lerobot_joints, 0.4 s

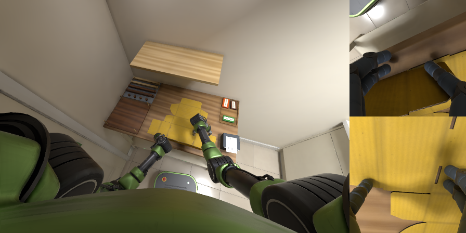R joints -18 12 61 -38 -87 -66, 492 -153 18, 0 1 -100, -2 100 1, 106, tips 0 -62 145, 12 61 146, -12 61 146. L joints -29 -16 92 -48 -66 -80, 386 146 29, 19 -3 -98, 63 77 9, 49, tips 0 34 146, 12 -32 146, -12 -33 147. Torso joints 843. Base. Head 8 61. Camera 93 10 982, 48 7 -87, 14 -99 0
{"right_j1.pos": -18.3, "right_j2.pos": 12.3, "right_j3.pos": 60.7, "right_j4.pos": -37.5, "right_j5.pos": -87.3, "right_j6.pos": -65.8, "right_grip.pos": 84, "right_thumb_x.pos": 0.0, "right_thumb_y.pos": -62.1, "right_thumb_z.pos": 145.2, "right_index_x.pos": 11.5, "right_index_y.pos": 60.7, "right_index_z.pos": 146.0, "right_middle_x.pos": -11.5, "right_middle_y.pos": 61.2, "right_middle_z.pos": 146.1, "left_j1.pos": -29.2, "left_j2.pos": -16.3, "left_j3.pos": 91.6, "left_j4.pos": -48.3, "left_j5.pos": -65.5, "left_j6.pos": -79.6, "left_grip.pos": 39, "left_thumb_x.pos": 0.0, "left_thumb_y.pos": 34.0, "left_thumb_z.pos": 145.6, "left_index_x.pos": 11.5, "left_index_y.pos": -32.3, "left_index_z.pos": 146.4, "left_middle_x.pos": -11.5, "left_middle_y.pos": -32.7, "left_middle_z.pos": 146.9, "t1.pos": 843.5, "forward.pos": 0.0, "left.pos": 0.0, "turn_left.pos": 0.0, "pan.pos": 7.9, "tilt.pos": 61.0}

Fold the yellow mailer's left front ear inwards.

{"right_j1.pos": -18.3, "right_j2.pos": 12.6, "right_j3.pos": 58.4, "right_j4.pos": -37.7, "right_j5.pos": -85.5, "right_j6.pos": -65.1, "right_grip.pos": 82, "right_thumb_x.pos": 0.0, "right_thumb_y.pos": -60.9, "right_thumb_z.pos": 145.9, "right_index_x.pos": 11.5, "right_index_y.pos": 59.8, "right_index_z.pos": 146.9, "right_middle_x.pos": -11.5, "right_middle_y.pos": 60.2, "right_middle_z.pos": 146.4, "left_j1.pos": -24.4, "left_j2.pos": -12.9, "left_j3.pos": 88.6, "left_j4.pos": -43.4, "left_j5.pos": -54.9, "left_j6.pos": -101.9, "left_grip.pos": 39, "left_thumb_x.pos": 0.0, "left_thumb_y.pos": 34.3, "left_thumb_z.pos": 145.7, "left_index_x.pos": 11.5, "left_index_y.pos": -32.4, "left_index_z.pos": 146.4, "left_middle_x.pos": -11.5, "left_middle_y.pos": -32.8, "left_middle_z.pos": 146.8, "t1.pos": 842.5, "forward.pos": 0.1, "left.pos": 0.0, "turn_left.pos": 0.0, "pan.pos": 7.9, "tilt.pos": 61.0}
